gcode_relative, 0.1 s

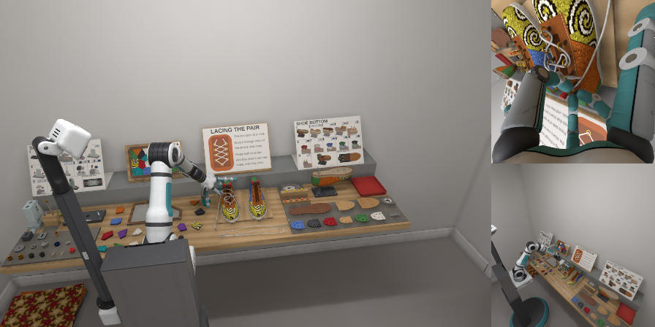R 629 -237 133, 22 -59 -78, 96 29 4, 13, tips 0 -15 133, 111 -36 131, 8 11 133, -9 12 132, -111 -36 131. Base. Camera -833 -279 1203, 85 -6 -53, -10 -99 -5

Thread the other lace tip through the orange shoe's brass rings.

G91 G1 X-0.5 Y0.0 Z-1.0 A-1.4 B-3.0 C-2.8 S13.1
